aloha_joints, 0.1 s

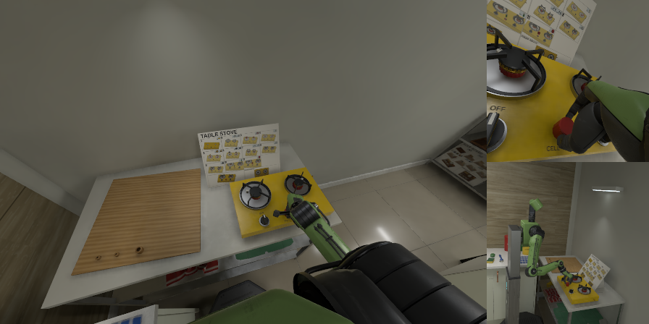R joints -21 29 125 -75 49, 363 -309 943, -1 0 -100, 85 -52 0, 17, tips 14 24 124, 15 69 126, 6 44 63, -10 43 56. Torso joints 860. Base. Head -18 48. Camera 125 -25 1614, 64 -21 -74, -31 -95 0
[-0.366, 0.506, 2.180, -1.313, 0.852, 0.18, 0.014, 0.024, 0.124, 0.015, 0.069, 0.126, 0.006, 0.044, 0.063, -0.010, 0.043, 0.056, 0.860, 0.000, 0.000, 0.000, -0.315, 0.838]

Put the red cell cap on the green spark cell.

[-0.367, 0.506, 2.181, -1.314, 0.852, 0.23, 0.014, 0.020, 0.124, 0.015, 0.073, 0.126, 0.006, 0.044, 0.064, -0.010, 0.042, 0.056, 0.860, 0.000, 0.000, 0.000, -0.315, 0.838]
